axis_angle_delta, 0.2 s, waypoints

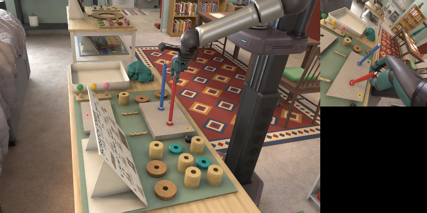R 453 75 281, 1 1 -100, -18 -98 -1, 9, tips 13 34 124, 24 60 125, 6 58 124, -10 43 56, -22 42 51. Base. Camera 881 1063 773, -30 -81 -51, -95 31 8

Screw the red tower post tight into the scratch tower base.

position: 0.2 -0.1 0.0; rotation: -0.01 0.02 -1.00 36.0; gripper: 0.0; thumb: 0.4 1.2 -0.4; index: -0.1 -0.7 -0.2; middle: 0.0 -0.5 -0.2; ring: 0.0 0.0 0.0; little: 0.0 0.0 0.0
base: 0.0 0.0 0.0
